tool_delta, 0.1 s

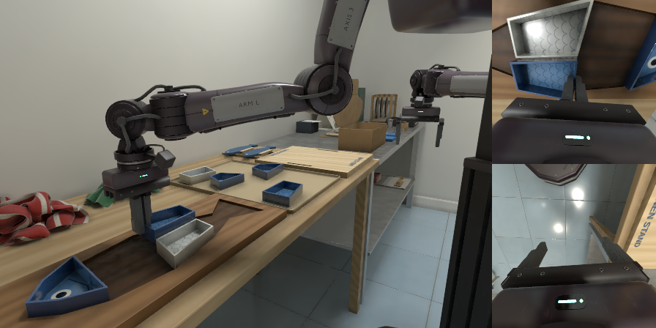R 590 205 1051, 0 100 0, -88 0 48, 110. L -208 260 550, 0 100 0, -66 0 -75, 3. Base. Camera 314, -1 25 97, 100 3 0

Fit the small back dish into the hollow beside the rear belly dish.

R500500500500500500500 L500500505500500500497 B500500500
